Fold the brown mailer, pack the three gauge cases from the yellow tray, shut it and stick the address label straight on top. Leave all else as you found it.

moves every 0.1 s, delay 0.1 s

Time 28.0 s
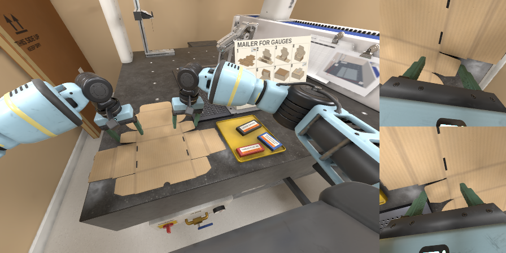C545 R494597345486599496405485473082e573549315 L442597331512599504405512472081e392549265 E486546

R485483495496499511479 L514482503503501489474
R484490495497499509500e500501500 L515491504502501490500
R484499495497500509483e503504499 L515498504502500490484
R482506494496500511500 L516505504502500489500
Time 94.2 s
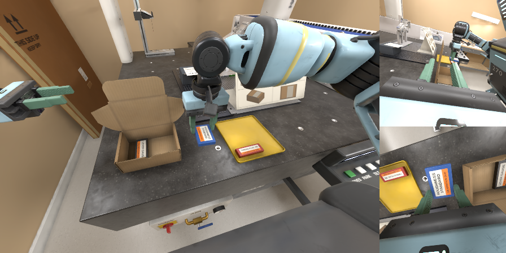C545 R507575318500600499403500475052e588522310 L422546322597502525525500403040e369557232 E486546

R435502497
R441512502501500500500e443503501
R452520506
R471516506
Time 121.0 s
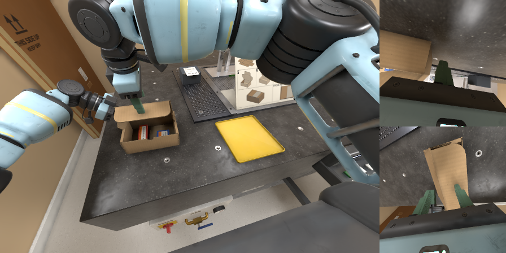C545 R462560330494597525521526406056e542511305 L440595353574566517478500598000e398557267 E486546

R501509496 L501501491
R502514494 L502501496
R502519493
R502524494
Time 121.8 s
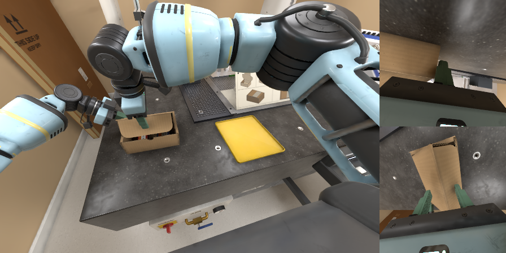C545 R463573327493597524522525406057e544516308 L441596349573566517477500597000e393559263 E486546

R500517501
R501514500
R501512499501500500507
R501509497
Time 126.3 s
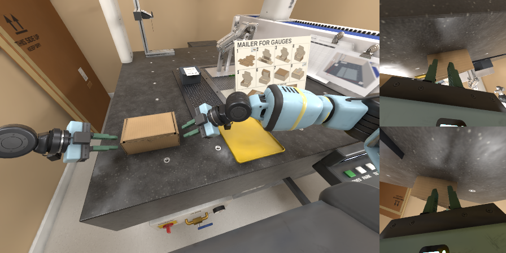C545 R494593332424565511522541411024e610548303 L435594318560566545478459589025e366557225 E486546

R500501500
hold
hold
R495500498 L507500501
R490500496 L513500502
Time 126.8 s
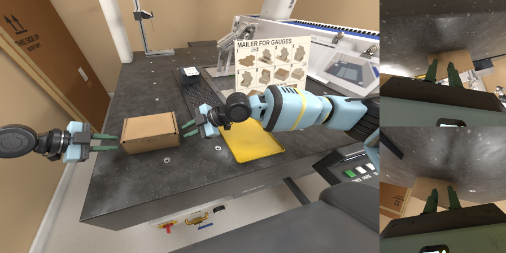C545 R494593332424565511522540411024e610548303 L435594318561566544479460589025e366557225 E486546

R489500496 L513500502
R492500497 L510500501e501497505
R496500499 L505500501
R497499499
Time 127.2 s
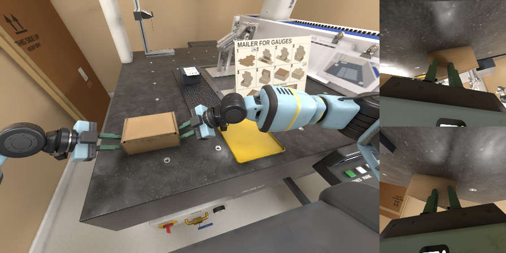C545 R491593330425565511522540411024e607548304 L440593319560566545479460589025e367556228 E486546

hold
hold
R497497500497499500500 L504498502498500499500
R496494502494499500500 L504495503494500498500
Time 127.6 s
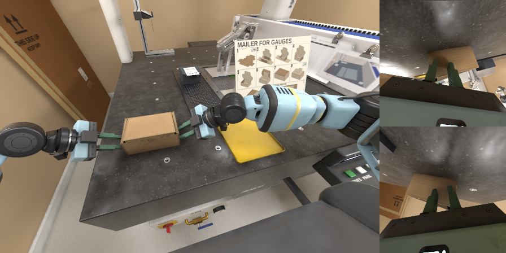C545 R491593330425565510522540411024e607548305 L440593319560566544479460589025e367556228 E486546

R496490505489500498500e489494506 L503490506489501496500
R495486507484500497500e485492508 L503486508484501495500
R495484508482500497500e482494509 L502485510482500495500
R494485508481500497500e481497509 L502486511482500495500
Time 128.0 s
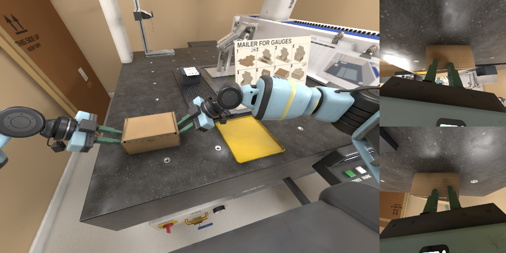C545 R490589333428569498523522405024e603546307 L439589321563571532477478595025e369554234 E486546

R494486510481499497500e477498510 L502486511482500495500
R494486511482499496500 L501486512482500495500
R497488512483500496500 L498489513483500495500
R497490511484500497500 L497490512484500495500
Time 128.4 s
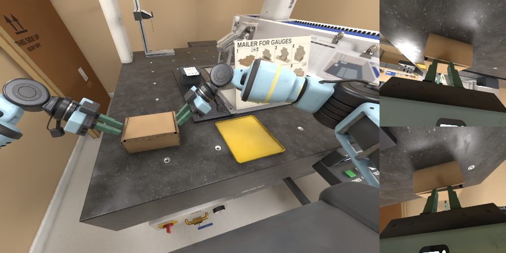C545 R488583338433571478525494403024e594544310 L439583326568572512476506597025e375551246 E486546

R497492511485500497500 L497491511485500496500
R497493511486500497500 L498493511487500497500
R498494510487500497500 L498494510488500497500
R498495509489500497500 L498495510489500497500
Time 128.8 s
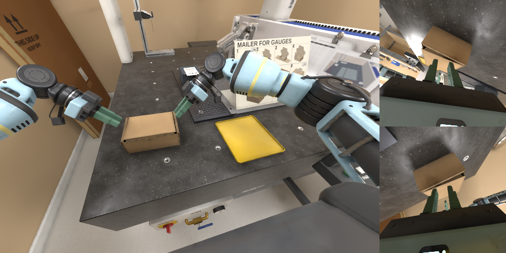C545 R487579342436567463524471407024e584545313 L438580331572569497477528593025e384550256 E486546

R498496508491500498500 L498497508491500498500
R498497506493500498500 L499498506493500499500
R499499503
L500499501499500500500
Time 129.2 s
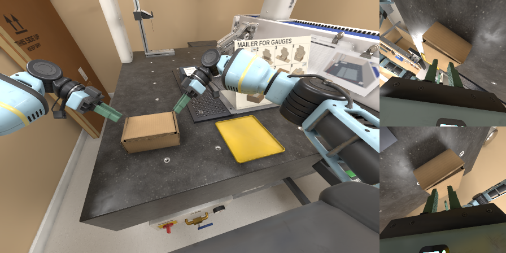C545 R486578345438564454523459412024e575545315 L437578334574566489478540589025e391548263 E486546

R500500500
hold
R500499499500501499509 L499501502501500500489
R500497488500506494500e514488499 L492502508508499501500
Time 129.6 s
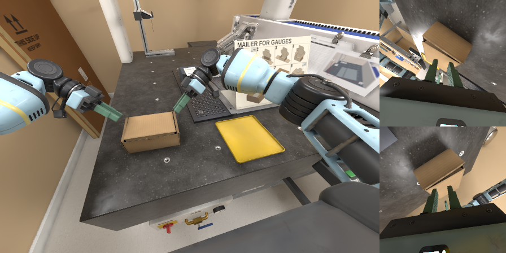C545 R486578345438564455522459412026e574545315 L437578334574566489478540589024e392548264 E486546

R499495476500512488508 L485504515517499502490
R499493469501519482500 L482507518520500502500e491501491
R497494469502524479508 L484511519521500502495
R494496470503527480500 L489515519521499503500
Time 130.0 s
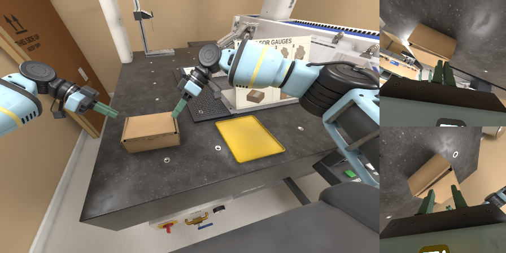C545 R486575335445577468494459409048e582537314 L431580341573569505477518596000e389549262 E486546

R490499471504529481509e496456492 L493520518519499503500
R487501472505530483500e482454492 L497522516512499502500
R484503474506530485508e471453490 L500523514
R482504476507530488500e463455487 L506523512
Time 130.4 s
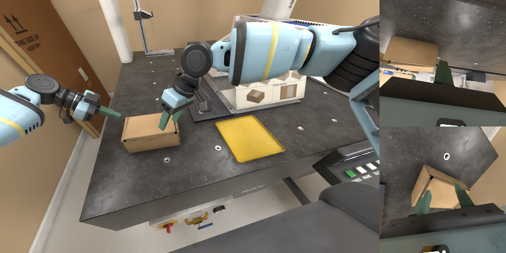C545 R481576323460592496447473420065e581518310 L429589348570568520476495597000e387554260 E486546

R482505477508531490508e455459484 L511523509
R481508479510532492500e448464481 L515521504
R480511482512532494508e445479484 L518517501
R480517488512529497500e448501492 L512511500
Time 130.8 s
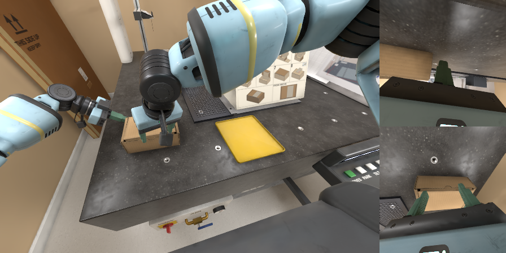C545 R473579313478595523414493450081e561500303 L434598351570568520476495597000e392558263 E486546

R480521495511525499508e451511495 L505504500
R482523501507516499500
R484522503503506500500
R490515503
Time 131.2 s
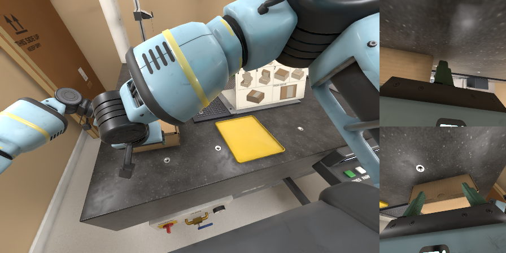C545 R465588311491591541403500478090e541503300 L436601351570568521476495597000e393559263 E486546

R496506502
R499502501
hold
hold
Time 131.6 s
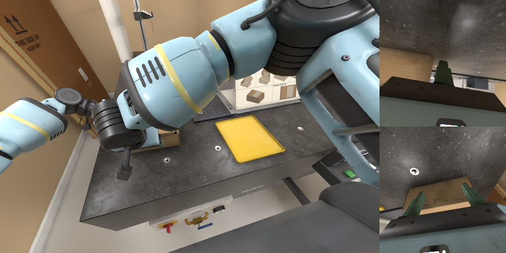C545 R463591312490591541402499478090e537506301 L436600351570568521476495597000e393559263 E486546

hold
R499499504 L500500495
R498499507 L501500490
R498499507 L500500492
R498497506
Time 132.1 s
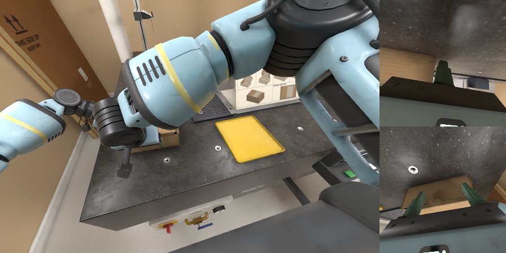C545 R463591313490591541403499478090e537506301 L436601349570568521476495597000e391560261 E486546

R499494506 L500500501501499500500
R499491507 L499500503
R499488508 L499500503
R498487508 L500500503501500500500
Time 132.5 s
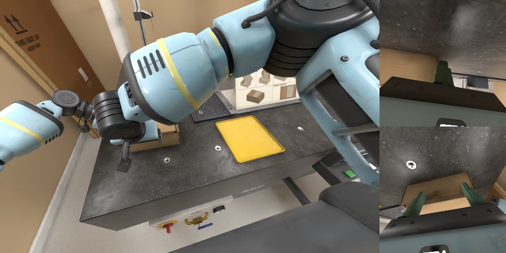C545 R462589316490591540403499477090e538506301 L436600349570568522475494597000e390560260 E486546

R498486510 L500500504
R498487509 L499500504501500500500
R499492506500500500500
hold
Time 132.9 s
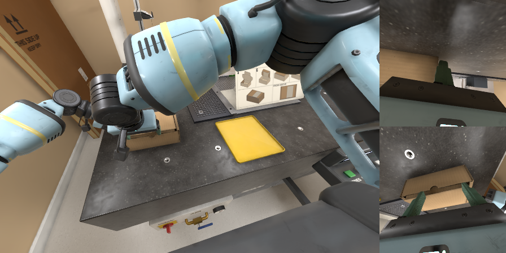C545 R461583319490591541403499477090e539505301 L436600351570568523475493597000e391560261 E486546

hold
hold
R499494500500494499500e502495498
R497487499500487497500
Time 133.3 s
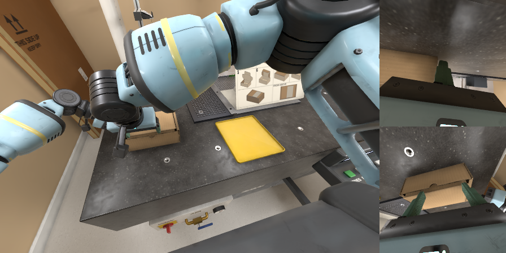C545 R461582320490591540403500476090e540505301 L436600351570568523475493597000e391560261 E486546

R496485499501477496500
R493487500502468494500
R489491502503464494500e508503504
R486494502504463494497
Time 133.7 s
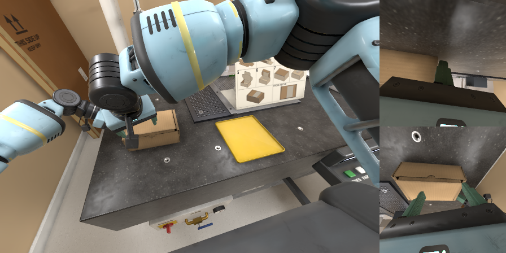C545 R458576320481591537419507441090e543504302 L436600351570568523475493597000e391560261 E486546

R485498502506464495500 L500500500
R484500503507464496500
R484502504508464496500e501512506
R485503503509464496500e501510505
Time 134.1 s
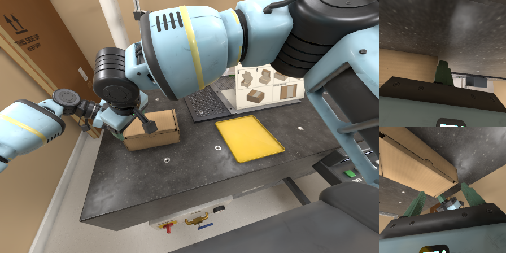C545 R452575321469590531462518409087e545508304 L436600351570568523475493597000e391560261 E486546

R486507502510464497500e502512506
R489510502511465498500
R493514502509473499500
R496515502507483499497
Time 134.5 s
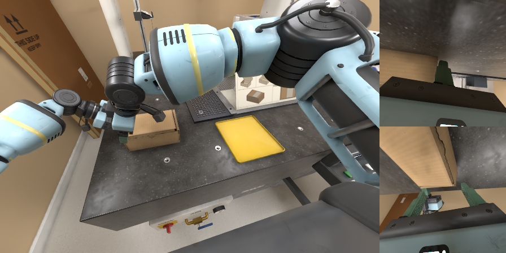C545 R446579321457587525512533406087e546514307 L436600351570568523475493597000e391560261 E486546

R498516502504492499497 L500500500501498501500
R498515502501497500500
R497509506 L500500500500499500500
R498503510
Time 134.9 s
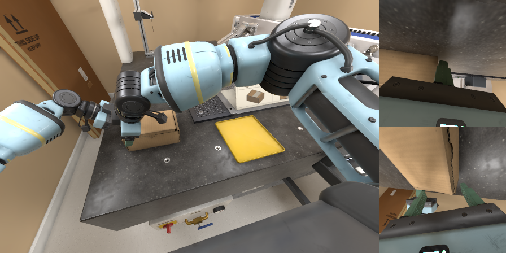C545 R445585323455586524523537410084e546519309 L436600351569568525473492596000e390560260 E486546

R498500510
R498500508
hold
L501500499
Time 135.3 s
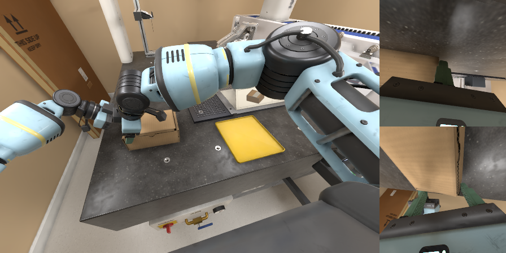C545 R444585326455586523523536410084e545521309 L436600351569568525473492596000e390560261 E486546

R500500503
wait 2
R500498504e500497499 L501500499500500500500
R499496506500500501500e499497499 L501500500
R499493507498500501500 L500500501501500500500
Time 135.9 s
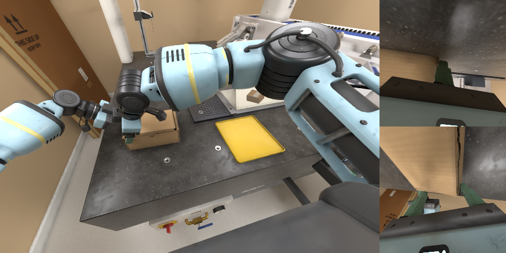C545 R444585326455586523523536410085e545521309 L436600351569568526472492596000e390560260 E486546

R499491508498500501500 L500500501
R498490509497500501500 L500500502501500500500
R498489510497500501500 L500500502501500500500
R498489511497500501500 L500500502501500500500
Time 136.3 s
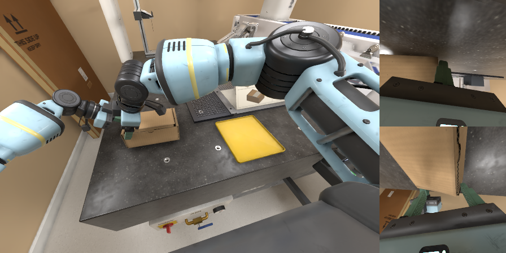C545 R443582328454587518524532408084e545521309 L435600352568568527471490595000e390560260 E486546

R498490511497500501500 L500500502501500500500
R498494508 L501499501501500500500
hold
hold
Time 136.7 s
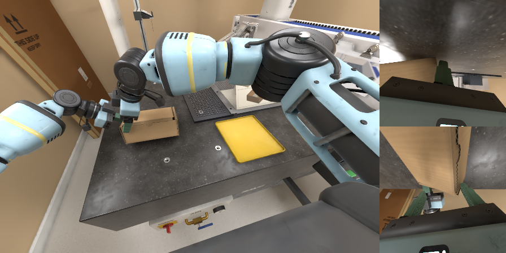C545 R443578331453587513524527407084e545523310 L435600353568568529470489595000e391560261 E486546

R500500502
hold
hold
R499496506499501501500 L501499500501501500500
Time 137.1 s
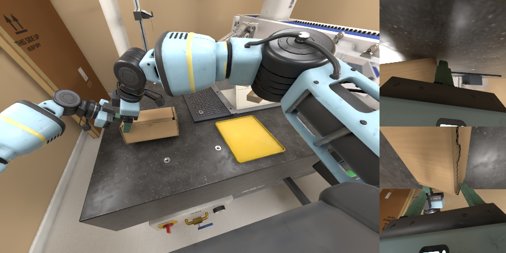C545 R443578331453587513524527407084e545523310 L435600354568568529470488595000e391560261 E486546

R498493510497500501500 L500499502
R497491513496500501500 L500499503501500500500
R497491514496500501500 L500499504502499500500
R497491515496500501500 L500499504
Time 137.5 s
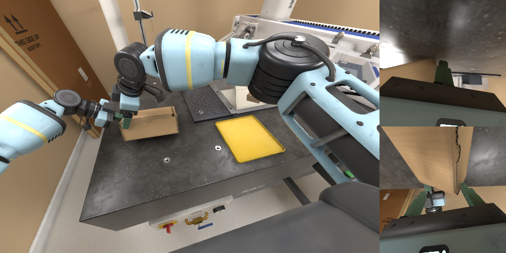C545 R442575334453588509524523406084e543524310 L435600355567568530470487595000e391560261 E486546

R497493515496500501500 L500498504502500500500
R497494516496500501500 L500498505502500500500
R496494516496500501500 L500498505502500500500
R496495515496500501500 L499498505502500500500
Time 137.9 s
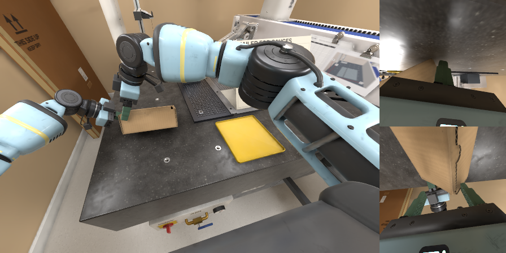C545 R441572340452588502525516404084e539527309 L434601357566567533469484594000e392561262 E486546

R496496514497500501500 L499497506502500500500
R497497513498500501500 L500497506
R498499510498501501500 L500497505501500499500
R498500506
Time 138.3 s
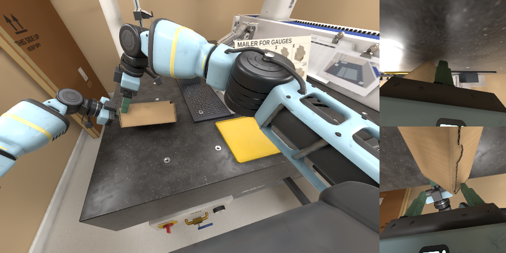C545 R439569346451587496525510404084e531529306 L434601360566567535469482593000e394560263 E486546

R499501504 L500498501
L500498500501500500500
hold
R500501502501500500500
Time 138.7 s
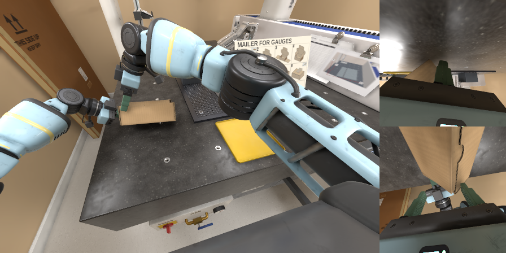C545 R439569347450587495525508403084e529530305 L434601360566566536469481593000e394561264 E486546

hold
hold
R500500501501500501500 L501498497e496496498
R500499501 L501498495
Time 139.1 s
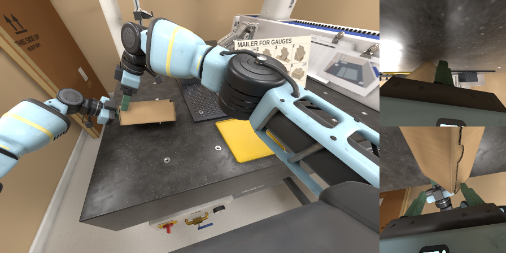C545 R439569347450587495525508403084e529530305 L434601360565566536468481593000e394561264 E486546

R499498502502501502500 L502497495
R499497502502501502500 L502497495
L503497496
hold
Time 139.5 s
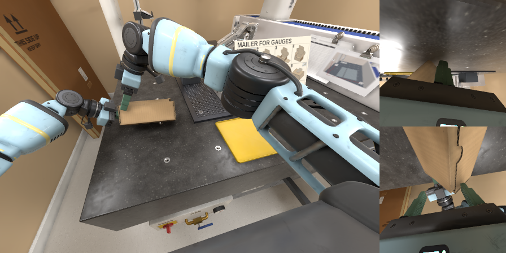C545 R439568347448586495524510403084e531530306 L434601359565567536468481593000e392560262 E486546

R499502501 L501497501
R499504500500500499500 L501496503
R500506498500500498500 L501496504
R501506497502500498500 L500497502499500499500
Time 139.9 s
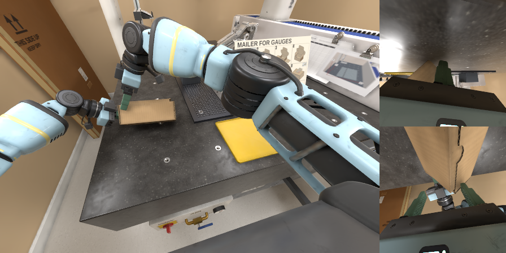C545 R439568347449586495525509404084e530530306 L434601359565567536468481593000e392560262 E486546

R503506494504501498500e513494505 L501497497499501499500e500499501
R504506490505501498500 L502497493499501499500e495499497
R504507486506501499500 L503498491498501499500
R504509484507500499500 L503498491498502499500
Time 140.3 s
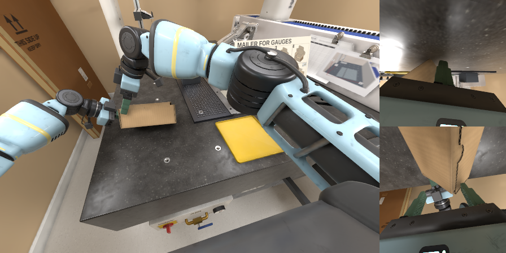C545 R439570344451587498524512404084e534528307 L434601358566567535468482593000e392560262 E486546

R505509484507500499500 L503497493498502499500
R504510485507501499500 L503498493498502499500
R504511486507501499500 L503499493498502499500
R504511487507501499500e508489500 L503500492497501499500
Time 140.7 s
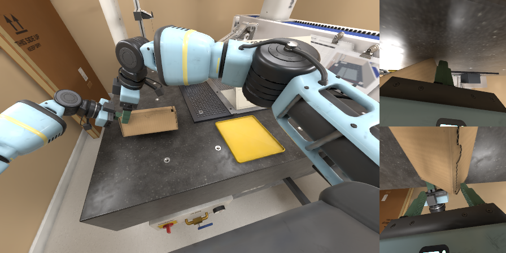C545 R441574337452588507524521405084e542525310 L434600356567567532470485594000e391560261 E486546

R503512488506501499500 L504500492497501500500
R503513489506501499500 L504501493497502500500
R503513490506501499500 L503501493
R502512492506501500500 L503502494498502499500
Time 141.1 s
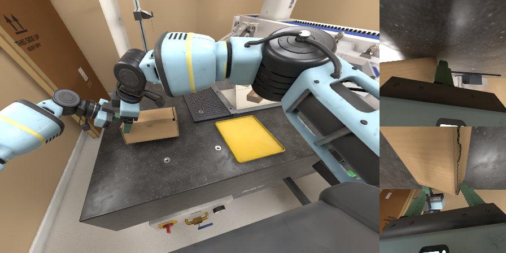C545 R443579330454587515524528407084e545522310 L435600353568567529470489595000e390560261 E486546

R502510494506501500500 L503502494498502500500
R502508496505501500500 L503502495498502500500
R501506498 L503502495
R500504499502500500500 L502502496498501500500
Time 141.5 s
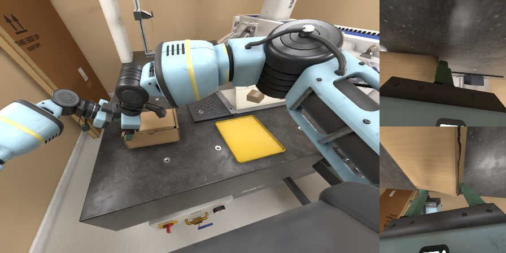C545 R444584327454586522523535409084e545520309 L435600352569567527472491595000e390560260 E486546

R500503500502500499500 L502502497
R500501501502501500500
hold
hold
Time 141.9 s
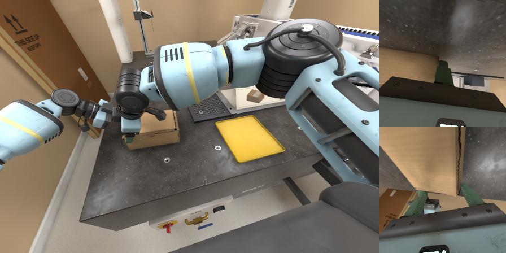C545 R444585326455586523523536410084e545520309 L436600351569568526472492596000e390560260 E486546

R501500497 L501501500
R504499492501501497500e497490496 L500500501
R515497489499506480500e477482487 L500499501
R527494488497512464500e459480478 L500498500
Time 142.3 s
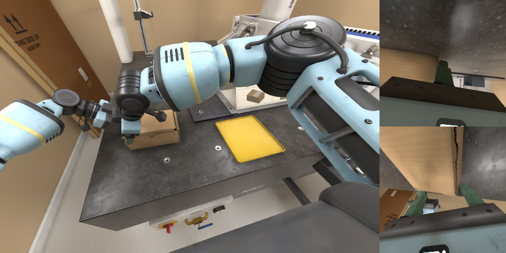C545 R445585324456587524523537410084e544518308 L436600351569568525472492596000e390560261 E486546

R531495489497509471500e475485485
R531502492498504488500e505490498
R525507497499501497500e516495504
R512508498
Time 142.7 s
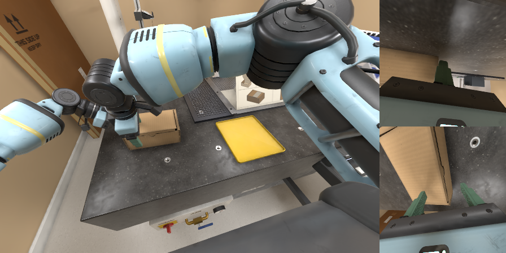C545 R457584321493597525524526406084e537512303 L436600352569568525472492596000e391559261 E486546

R502508499
R500509500
R500508500
R500507500
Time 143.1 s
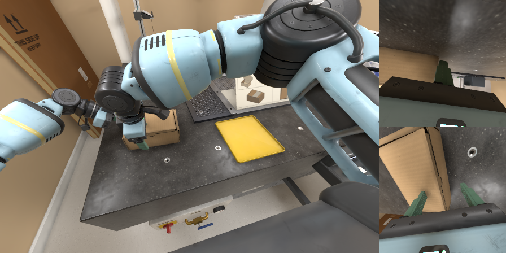C545 R460588320493597524524525406084e539512305 L436600352569568525472492596000e391559261 E486546

R500504500
hold
hold
R500487500 L496497506
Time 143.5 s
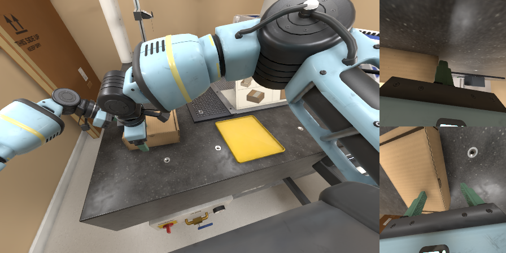C545 R460589320493597525524525406084e539513305 L436599352569568525472492596000e391559261 E486546

R504473502500500500500 L493493510
R520467513503500501500 L493485508
R538471523506500502488e540478501 L494478503
R547473528509500502500e549477499 L496472501
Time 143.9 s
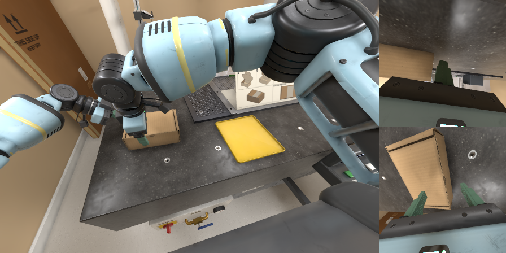C545 R464580322493596526524527407084e544509305 L433596354569568525473493596000e393557263 E486546

R548473529511500503482e550482498 L496472499499499501500
R545476532512501503500e551495501 L497472497491493503500
R542479538512501503488e547503502 L498473495483486505500
R536486546512500502500 L500474494480482507500
